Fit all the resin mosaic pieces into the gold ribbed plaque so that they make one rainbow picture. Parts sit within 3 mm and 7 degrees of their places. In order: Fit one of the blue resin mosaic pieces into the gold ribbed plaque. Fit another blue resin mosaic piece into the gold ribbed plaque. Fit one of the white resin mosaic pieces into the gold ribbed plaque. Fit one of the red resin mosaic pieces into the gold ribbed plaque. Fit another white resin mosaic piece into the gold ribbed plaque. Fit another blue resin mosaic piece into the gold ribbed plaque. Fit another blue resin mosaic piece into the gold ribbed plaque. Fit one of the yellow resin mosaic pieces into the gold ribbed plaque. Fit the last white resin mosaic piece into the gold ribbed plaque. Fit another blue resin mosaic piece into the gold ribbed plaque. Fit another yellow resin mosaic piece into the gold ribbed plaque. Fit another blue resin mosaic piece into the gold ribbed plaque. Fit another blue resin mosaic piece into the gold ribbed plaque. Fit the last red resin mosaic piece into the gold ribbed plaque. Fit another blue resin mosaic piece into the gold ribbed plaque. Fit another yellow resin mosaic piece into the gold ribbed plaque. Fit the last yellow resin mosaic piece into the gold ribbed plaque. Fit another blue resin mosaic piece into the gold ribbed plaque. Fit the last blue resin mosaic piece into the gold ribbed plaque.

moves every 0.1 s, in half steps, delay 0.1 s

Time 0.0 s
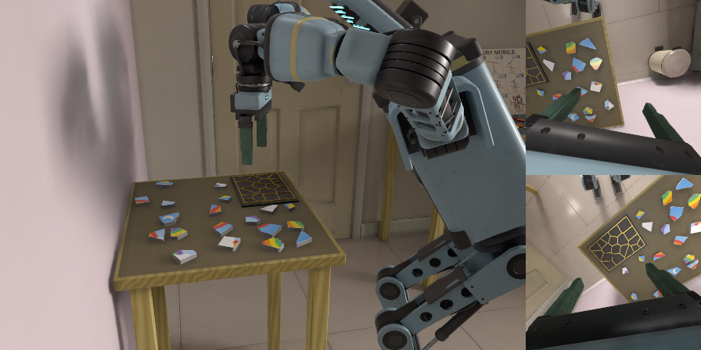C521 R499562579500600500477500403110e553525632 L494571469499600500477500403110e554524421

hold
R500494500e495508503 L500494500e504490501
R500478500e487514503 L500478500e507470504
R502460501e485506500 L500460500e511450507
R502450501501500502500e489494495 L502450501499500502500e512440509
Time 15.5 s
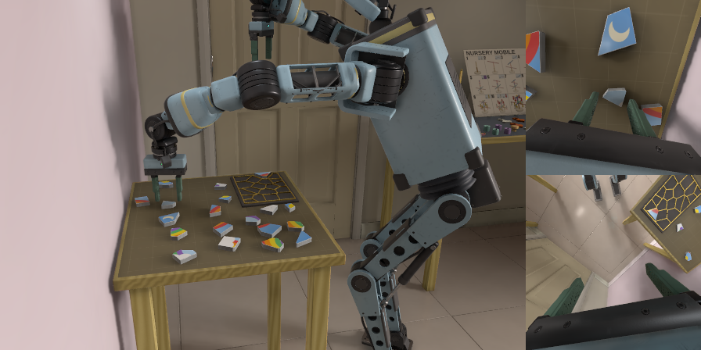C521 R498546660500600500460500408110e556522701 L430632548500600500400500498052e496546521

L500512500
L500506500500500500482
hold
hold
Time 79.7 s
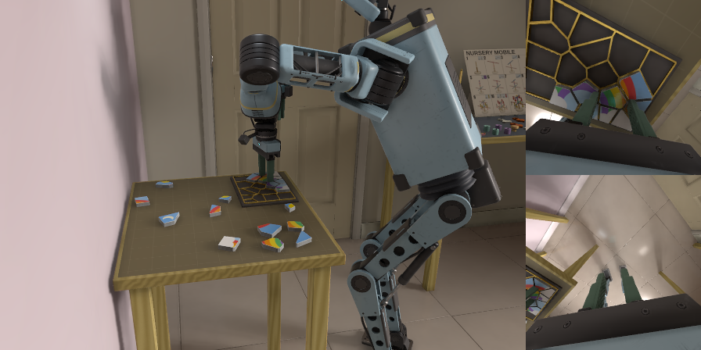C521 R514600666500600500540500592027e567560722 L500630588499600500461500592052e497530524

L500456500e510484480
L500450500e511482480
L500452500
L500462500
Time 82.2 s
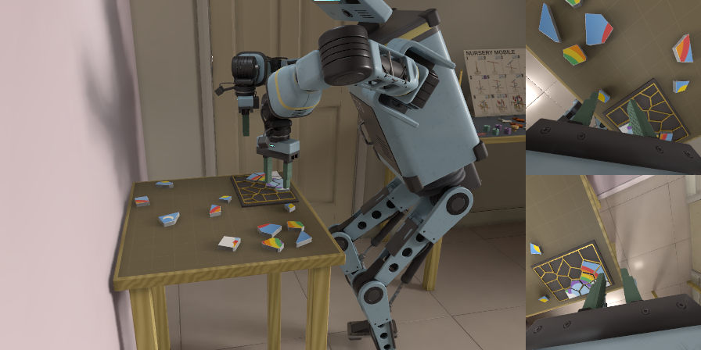C521 R483600608500600500490500600027e502560682 L509615533499600500421499561052e541524473

B512504581
B512504580
B512504577
B511503573
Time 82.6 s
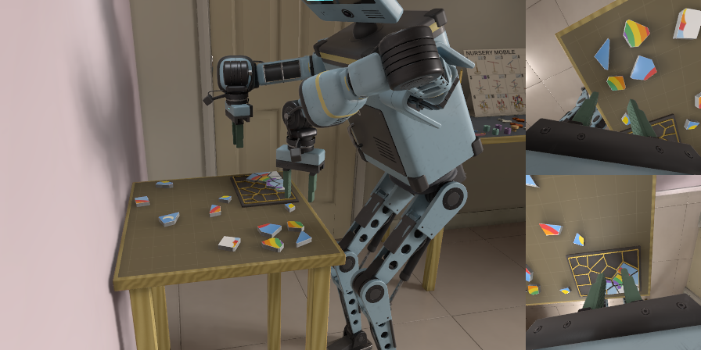C521 R479600576501600500466500594027e480560652 L522615510499600500408500540052e569524459

B510503569
B509503563
B508502557
B507502550
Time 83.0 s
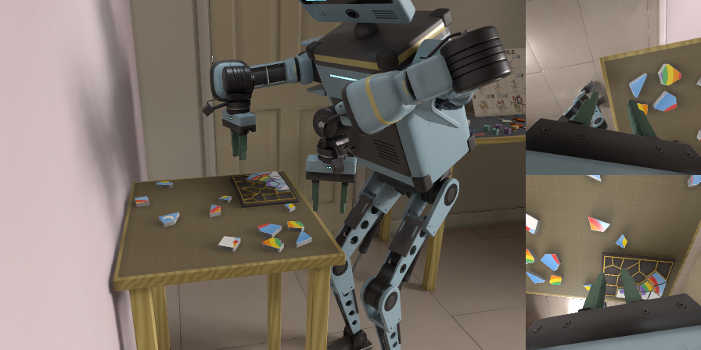C521 R482600548501600500447500585027e467560623 L539615492499600500402500520052e594524453

B507502543
B506501535
B504501527
B502501518
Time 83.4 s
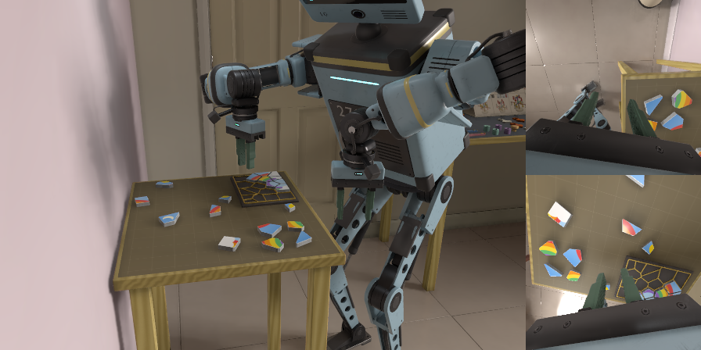C521 R488600530500600500436500576027e461560601 L551616483500600500400500506052e613524452

B501500509
hold
hold
hold
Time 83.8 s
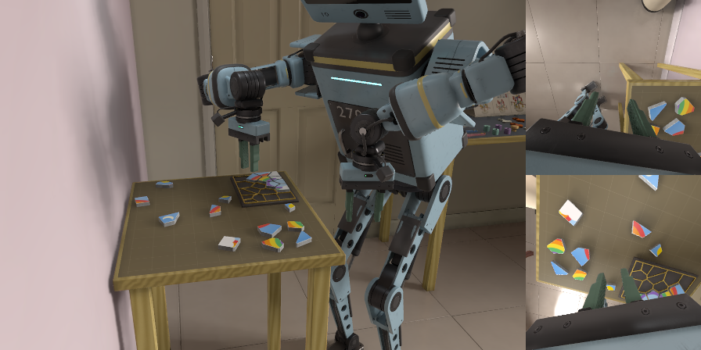C521 R489600527500600500434500575027e461560598 L554615482500600500400500503052e616524452

hold
R501500498 L502500499
R496504491500496500500 L512500495500496500500
R493510480500492500500 L527498491500492500500
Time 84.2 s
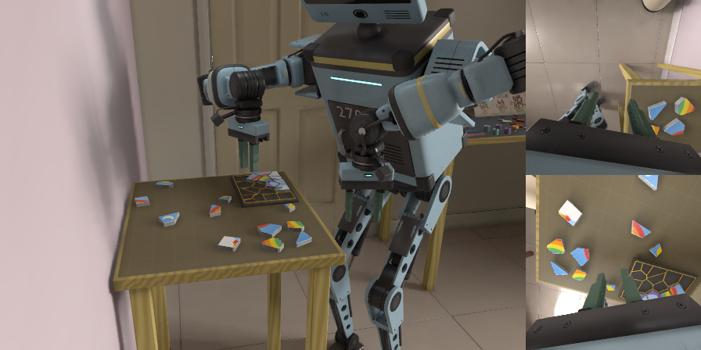C521 R489600527500600500434500575027e461560598 L554615482500600500400500503052e615524452

R491520464500484500500 L548498484500486500500
R488528451500478500527 L564498476500480500500
R483538440500474500500 L583500468500474500500
R479546430499470502500 L592500467500472500500
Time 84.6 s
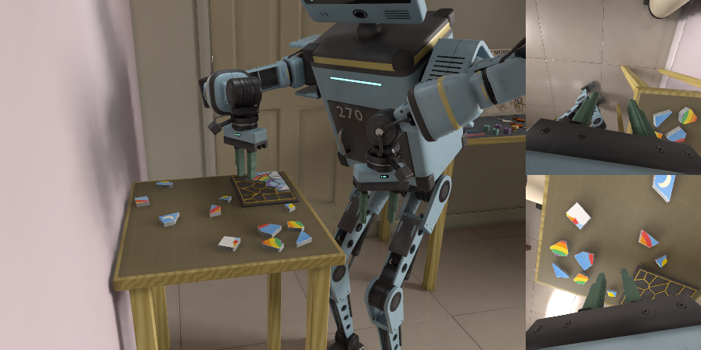C521 R487604520501600500426500567028e463561593 L563615478499600499400499493052e627525452

R478552426499468502500 L582500470500474500500
R478552426500468500500 L566500476501480498500e596546519
R478554426500468500500 L546500483501486498500e566538518
R478552426498468501500 L527500491500492500500e536524514
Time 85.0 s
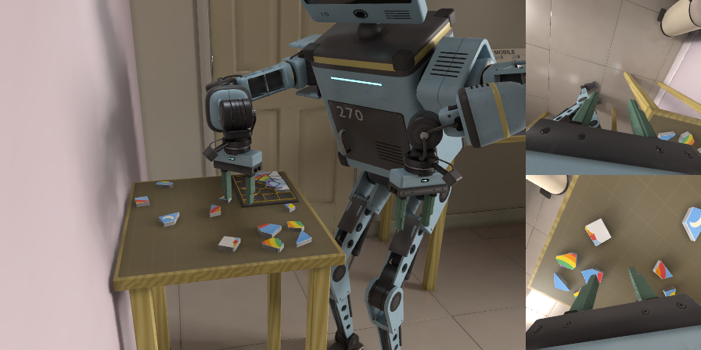C521 R482615504501600501412500548054e471564581 L581615472499600500403499474052e652534455

R482544437498472501500 L512500495498496499500e513510506
R485536448498478501500
R489528464499486502500
R494520478499492502500
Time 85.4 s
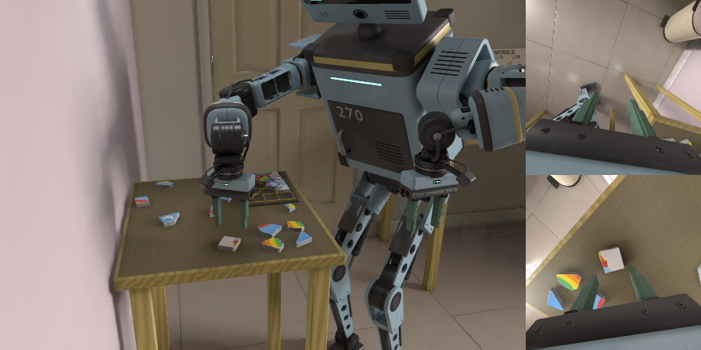C521 R478624491500600500404500529054e482566568 L585615470500600499405499470052e657537457

hold
R499502498
hold
hold
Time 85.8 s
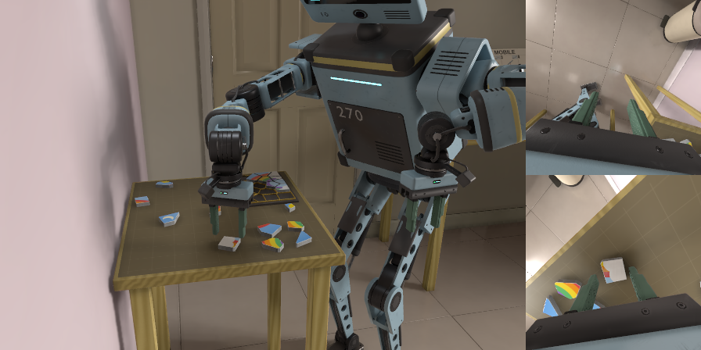C521 R477627488500600500403500526054e486566564 L585615470500600499404499470052e657537457

R501514498
R501526498
R502530501
R500522500
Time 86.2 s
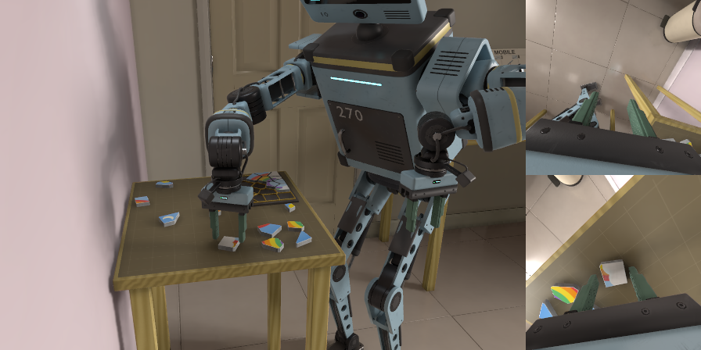C521 R477631487500600500403500526054e487567564 L585615470500600499405499470052e657537457

R500514500
R500506500500500500482
hold
R500502500
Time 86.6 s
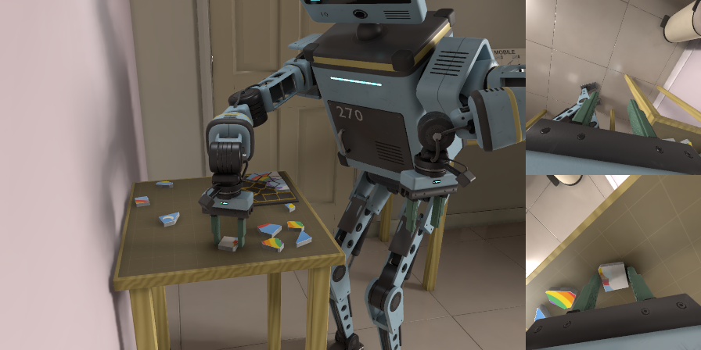C521 R477633487500600500403500526043e488569564 L585615470500600499404499470052e657537457

hold
R500500500
R500492500
R502482501498498499500
R504476507498488499500
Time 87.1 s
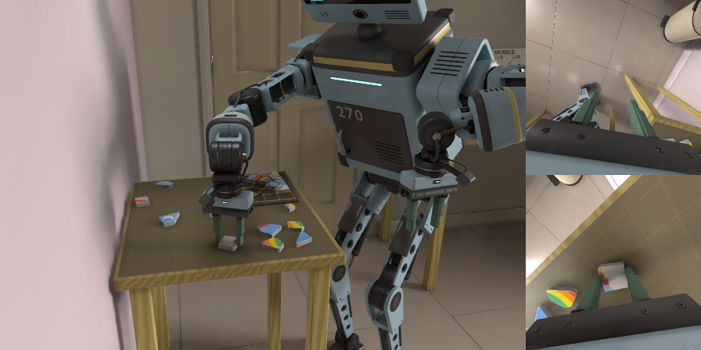C521 R477632487500600500403500526041e487569564 L585615470500600499404499470052e657537457

R510476517501474498500
R515476531501454498500
R522480543500438500500
R527484555500422500500
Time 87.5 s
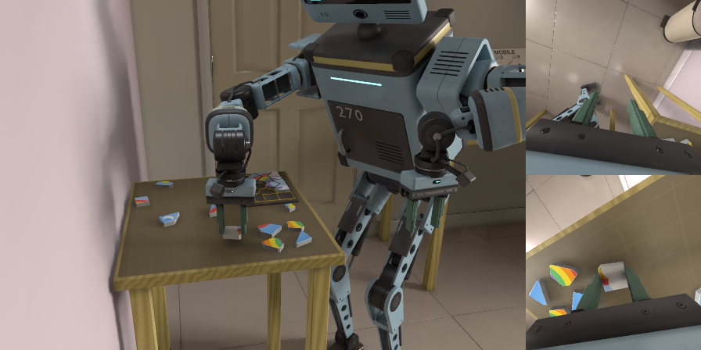C521 R480627492500600499400500500041e481567569 L585615470500600499404499470052e657537457

R533488563500410500500
R534492565501404498500
R534498565502404499500
R536500566502402499500
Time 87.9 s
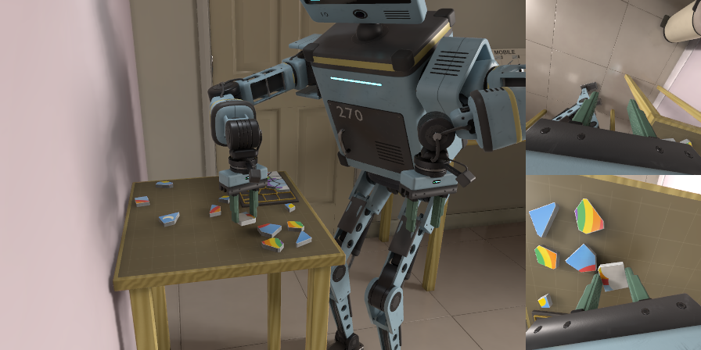C521 R487625506500600499422500437041e471567581 L585615470500600499404499470052e657537457

R536500566500402500500
R534500565500404500500
R534500565501404498500
R536498566501402498500
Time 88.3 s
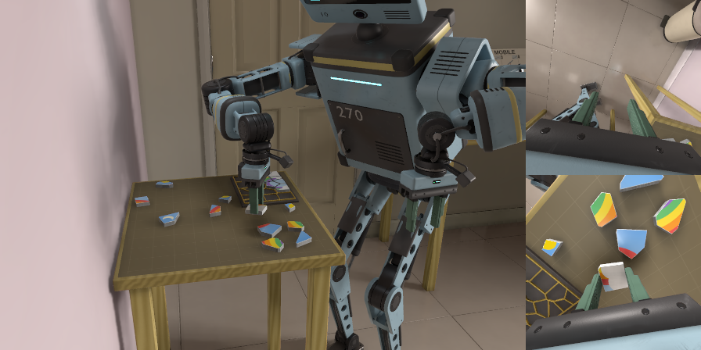C521 R495625520500600500484500401041e465566591 L585615470500600499405499470052e657537457

R534500565500404500500
R534500565500404500500
R536498566502402501500
R536498566502402501500
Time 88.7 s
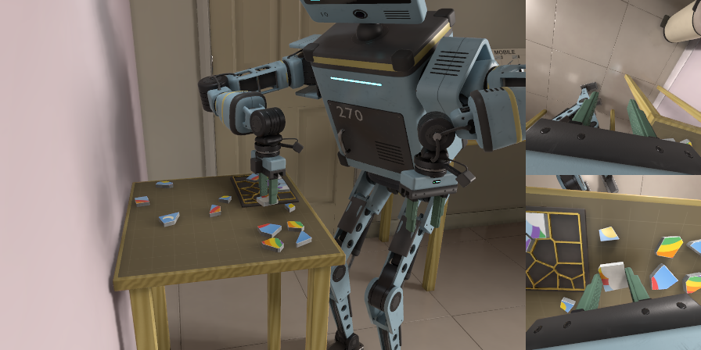C521 R502625535500600500554500416041e461564600 L585615470500600499404499470052e657537457

R534500565500404500500
R534504565500404500500
R533506563500406500500e492486523
R529508555500418500500
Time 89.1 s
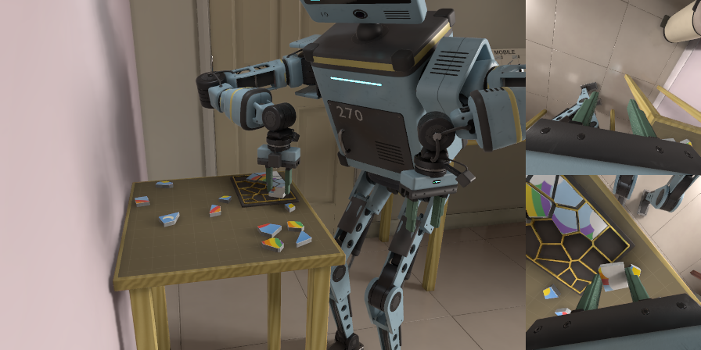C521 R510626549500600500596500474041e459563606 L585615470500600499404499470052e657537457

R524510544500434500500
R517510529502456501500
R509508519502474501500
R504504507500488500500
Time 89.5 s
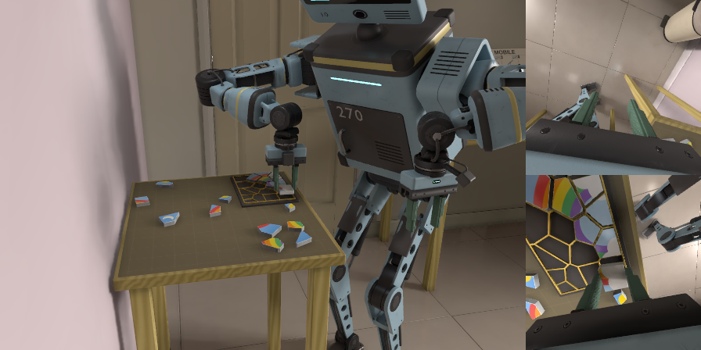C521 R514628558499600500599501517041e458561609 L585615470500600499404499470052e657537457

R501502502
hold
hold
R498506501
R498514501
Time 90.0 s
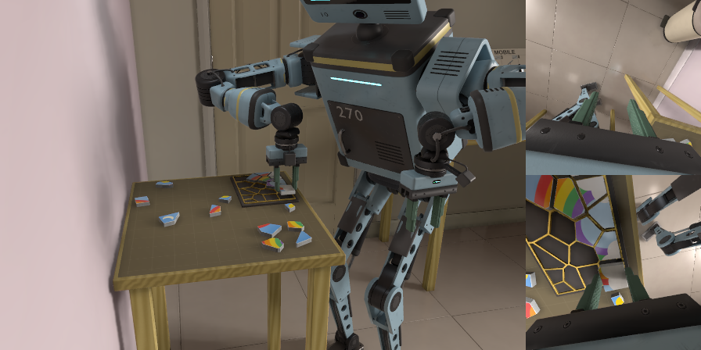C521 R514628558499600500598501520041e458562610 L585615470500600499405499470052e657537457

R498516501
R500514500
R500510500
R500508500
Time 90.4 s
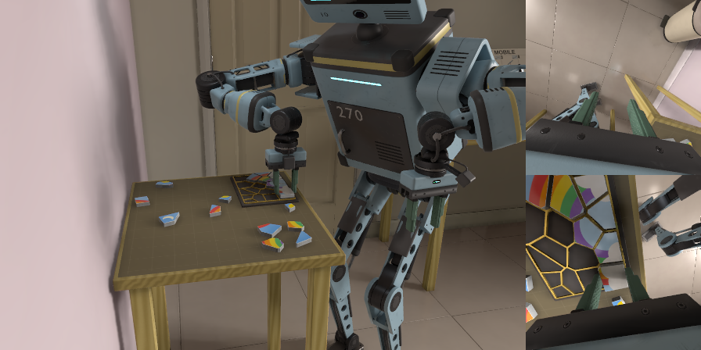C521 R514632559499600500598501520041e458564610 L585615470500600499404499470052e657537457

hold
hold
hold
R501500498500500500510
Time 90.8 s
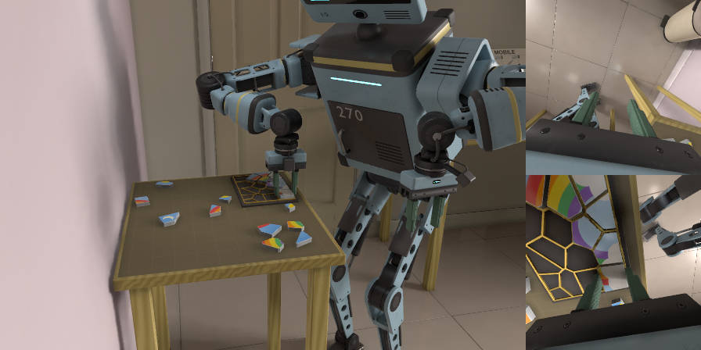C521 R514632559499600500598501520041e458564610 L585615470500600499404499470052e657537457

R501500498500500500505
R500500500
hold
R500494500
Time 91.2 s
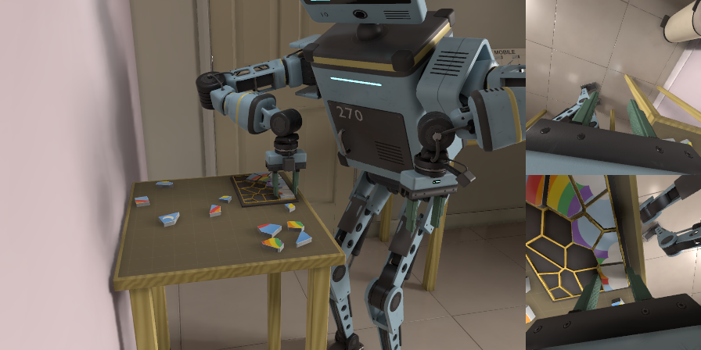C521 R514632558499600500598501520046e458564610 L585615470500600499404499470052e657537457

R500484500
R492478498500504500500
R480478497500510500500
R460482495500520500500
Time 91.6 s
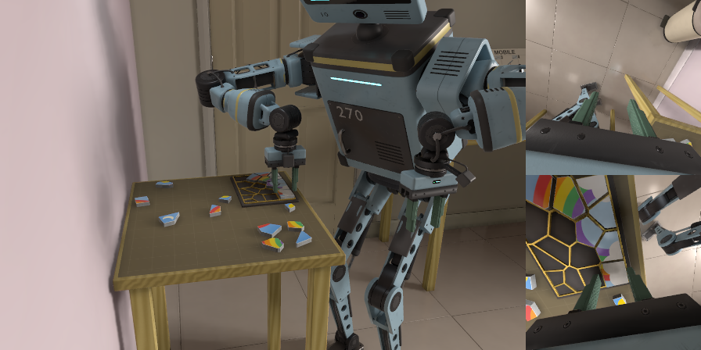C521 R513629558499600500598501518046e458562611 L585615470500600499404499470052e657537457

R440484492500532500500
R420486489500544500497
R404490487500552500500
R396498487500556500500
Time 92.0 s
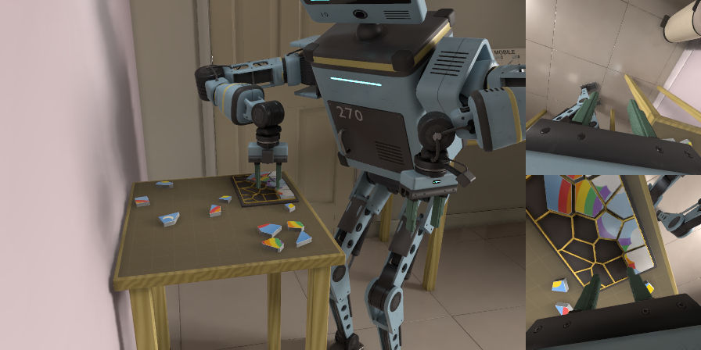C521 R499625556500600500600500491043e456559619 L585615470500600499404499470052e657537457

R392506486500558500500e499494533
R402514486500552500500e499492520
R418518489499544502500e500498508
R442518493499532502500e500508506
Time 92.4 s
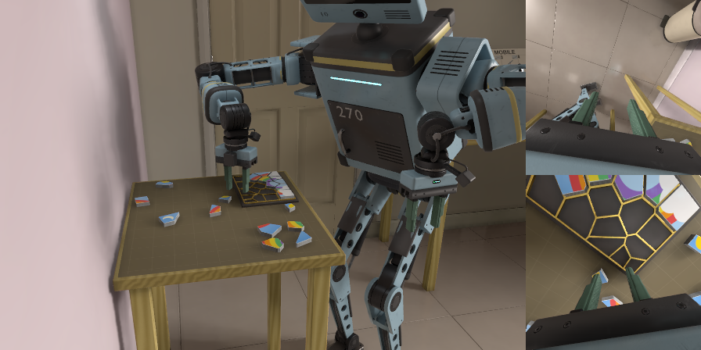C521 R475628553500600500586500449043e456558627 L585615470500600499405499470052e657537457

R462512496500522500500
R478508498500512500500
hold
hold
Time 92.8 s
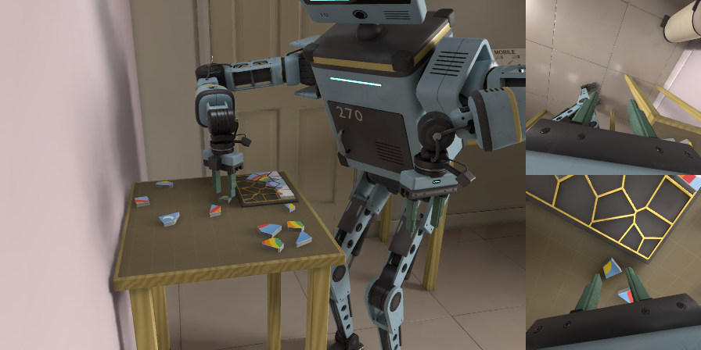C521 R469629552500600500580500440043e456559627 L585615470500600499404499470052e657537457

hold
hold
R500510500
R500520500
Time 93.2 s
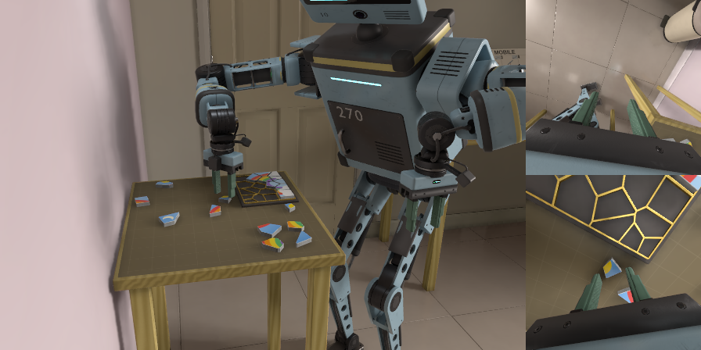C521 R469629552500600500580500440043e456559627 L585615470500600499405499470052e657537457

R502522501
R501516498
R501510498
R500504500500500500483
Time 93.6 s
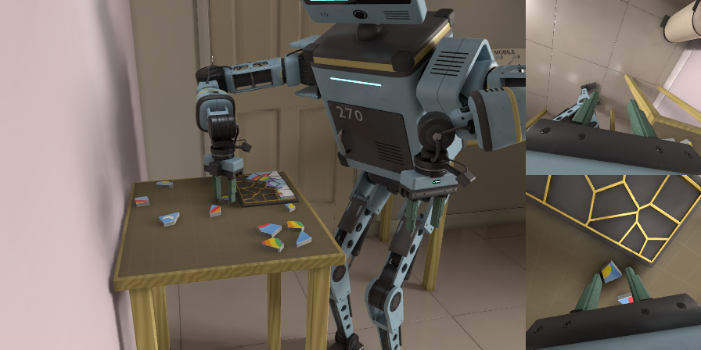C521 R469634552500600500580500440043e456561627 L585615470500600499405499470052e657537457

hold
hold
hold
hold
R500490500
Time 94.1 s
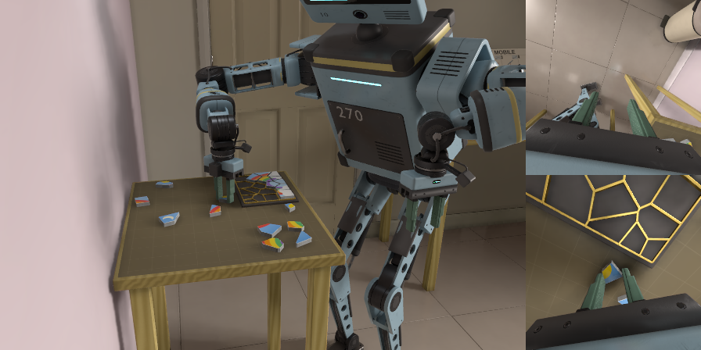C521 R470634552500600500580500440031e456561627 L585615470500600499404499470052e657537457

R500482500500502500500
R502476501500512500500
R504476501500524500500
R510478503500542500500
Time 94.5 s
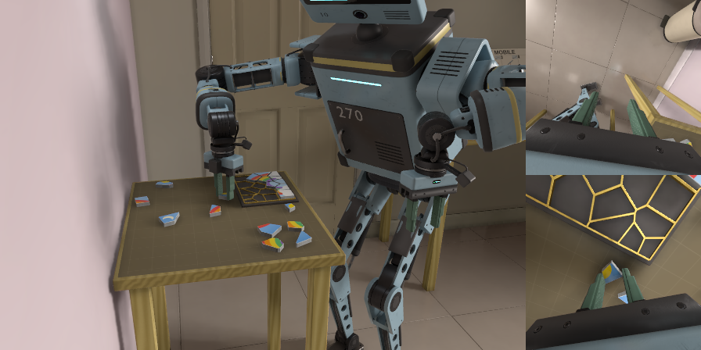C521 R470630552500600500578500437031e456560627 L585615470500600499404499470052e657537457

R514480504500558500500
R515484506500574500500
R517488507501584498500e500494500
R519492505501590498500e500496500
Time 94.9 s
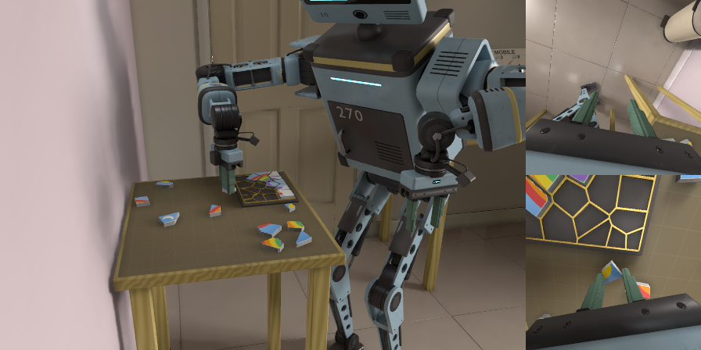C521 R472626553500600500546500411031e456559628 L585615470500600499404499470052e657537457

R519496505500592500500
R519500507500592500500
R519500507500592500505
R519500507500592500500
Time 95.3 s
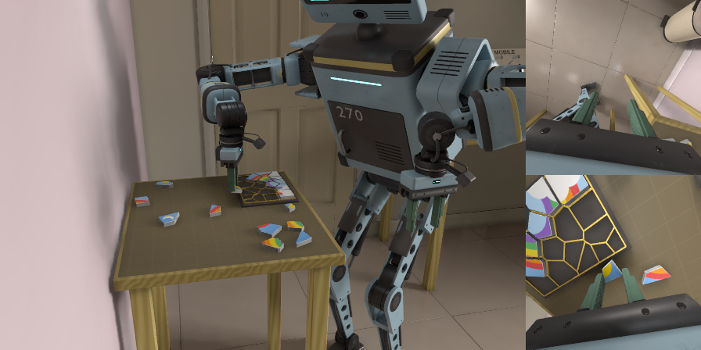C521 R477625555500600500471500404031e456561629 L585615470500600499405499470052e657537457

R519500507500592500500
R519500507500590500500e502504501
R519500507500592500500e502506501
R517502505500590500500e502510501
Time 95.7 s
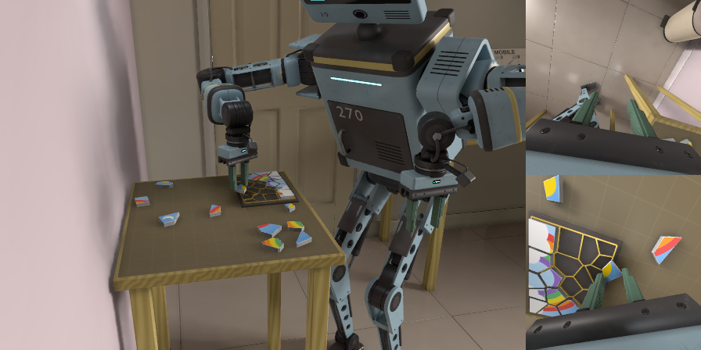C521 R481625556500600500422500438031e456562629 L585615470500600499404499470052e657537457

R519508505500590500500e502514501
R517510505500578500500e502512501
R513512506501562498500e502512501
R508510502500542500500
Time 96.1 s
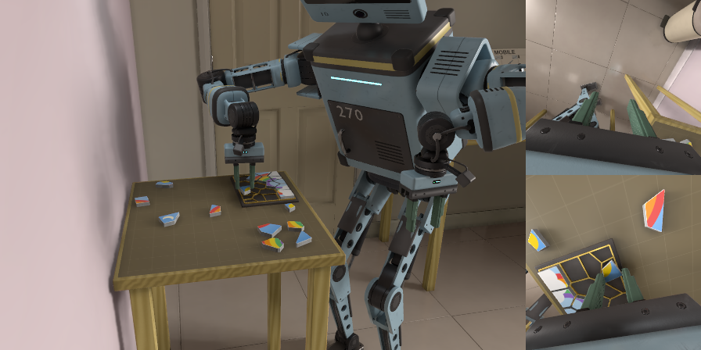C521 R484626557500600500400500497031e457565629 L585615470500600499405499470052e657536457

R504508501500526500500
R502504501500512500500
R501502502500504500500
hold
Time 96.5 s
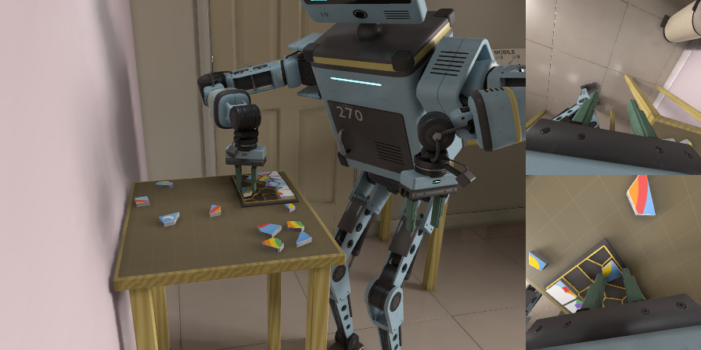C521 R486628558500600500402500519031e457566630 L585615470500600499404499470052e657537457

R500500500
hold
R502506501496502501500
R503512503494502500500
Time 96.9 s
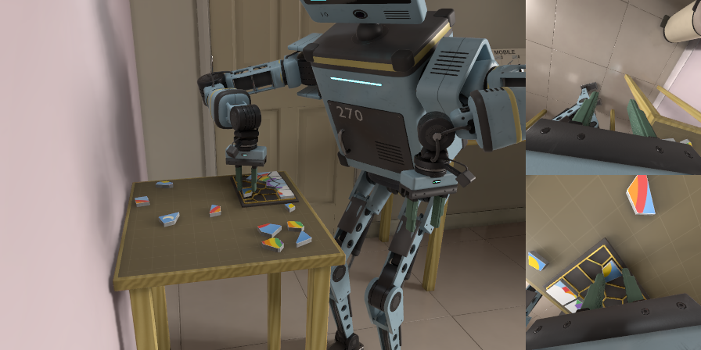C521 R486628558500600500402500520031e457566630 L585615470500600499405499470052e657537457

R501516504496502501500
R499514502
R500512500
R500512500
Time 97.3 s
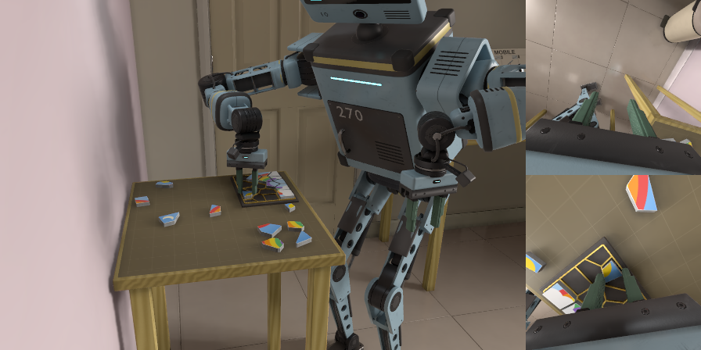C521 R486631558499600497402500521031e458568632 L585615470500600499404499470052e657537457

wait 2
R501504498
R501500498
hold
R501502498499498498500
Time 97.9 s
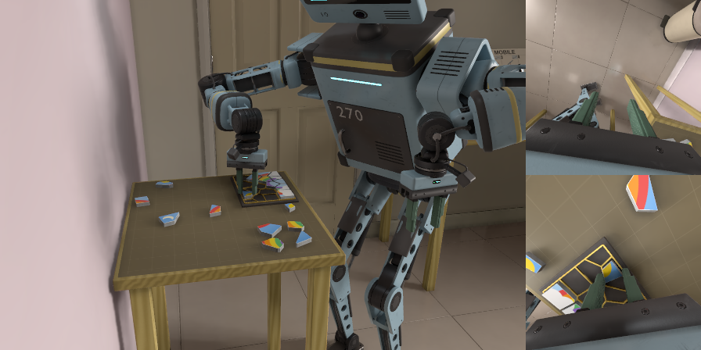C521 R486631558499600497402500521031e458568631 L585615470500600499404499470052e657537457

R500506500
R500510500500500500500
hold
hold
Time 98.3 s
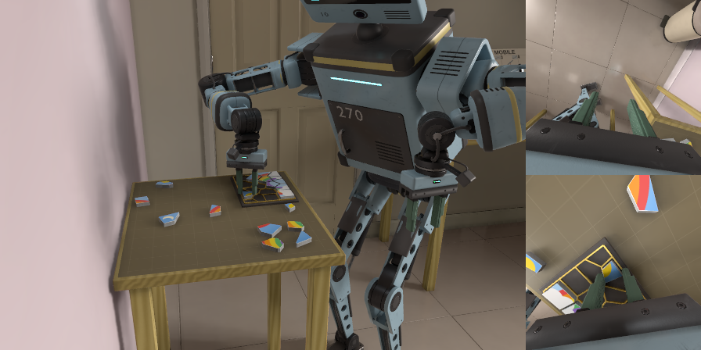C521 R486631558499600496402500520031e458568632 L585615470500600499404499470052e657537457

R500504500
R498498499
hold
R499498498
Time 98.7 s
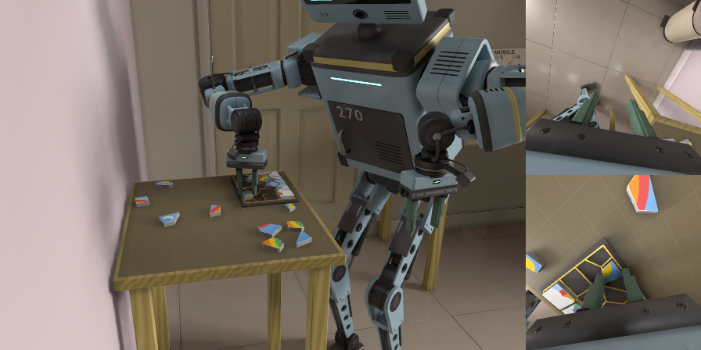C521 R486631558500600497402500520031e458568632 L585615470500600499405499470052e657537457

R501502498
R500506500
R500506500
R500506500
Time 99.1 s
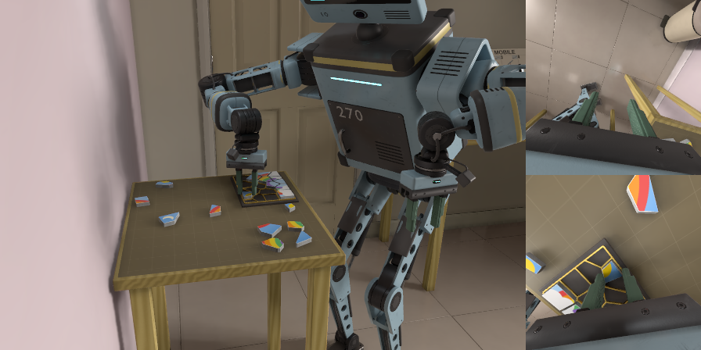C521 R486631558499600497402500520031e458568631 L585615470500600499404499470052e657537457

hold
hold
hold
R500502500500500500510
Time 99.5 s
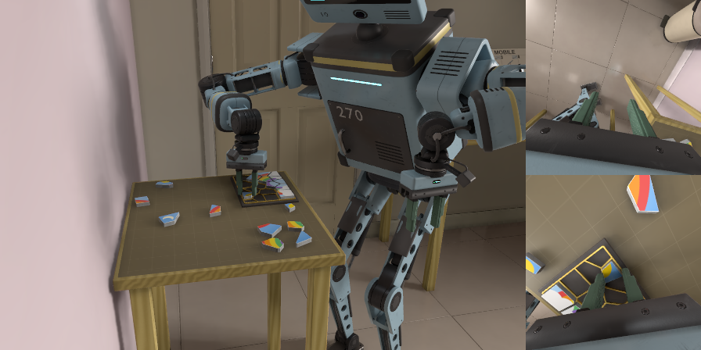C521 R486632558499600497402500520031e458568632 L585615470500600499405499470052e657537457

R500502500500500500505
hold
hold
R500498500
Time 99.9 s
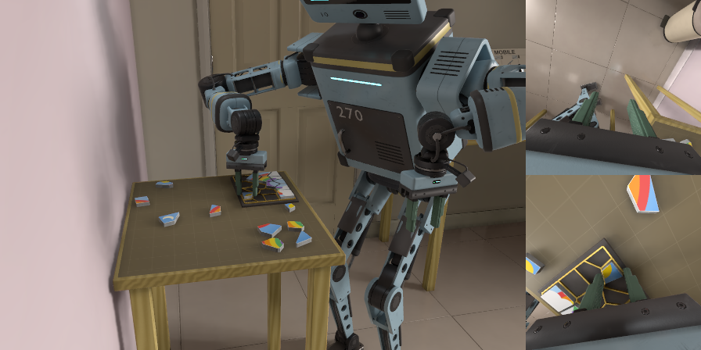C521 R486632558499600497402500520036e458569632 L585615470500600499405499470052e657537457

R500490500
R501480498
R510478492500506500500
R525480484500514500500
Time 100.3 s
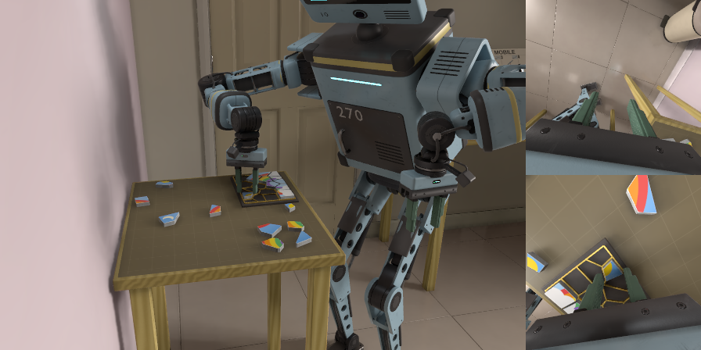C521 R486629558499600497402500521036e458568631 L585615470500600499404499470052e657537457

R547484471502522499500e499502448
R562486461502532499507e503504428
R577494450504540499500
R587504445504546499500
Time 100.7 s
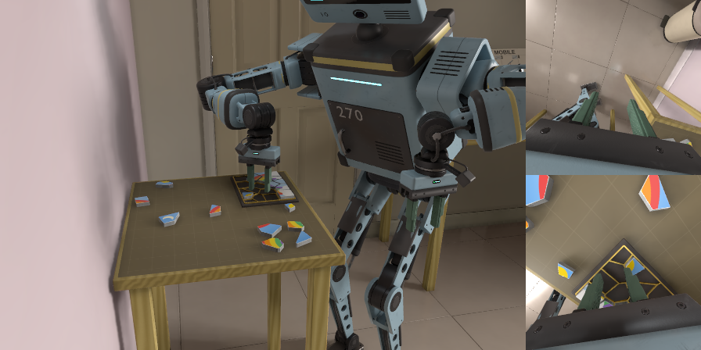C521 R497626551499600498408500540043e458568621 L585615470500600499404499470052e657537457

R582512449502542499500
R567516460500534500500
R545514473500524500500
R527510482501514498500
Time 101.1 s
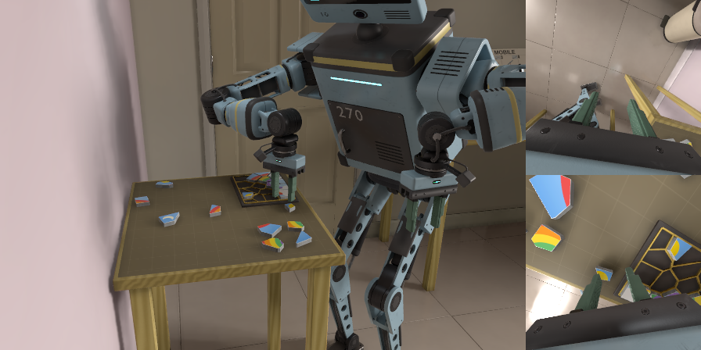C521 R513628541499600500423499564043e463575602 L585615470500600499404499470052e657537457

R512506493501506498500
R502502499500502500500
hold
R500500500
R500502500
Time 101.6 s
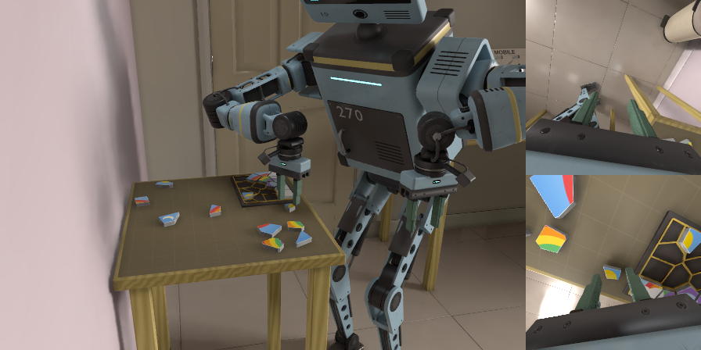C521 R516629539499600500426499567043e465577598 L585615470500600499404499470052e657537457

R500510500
R500518500
R500520500
R500518500
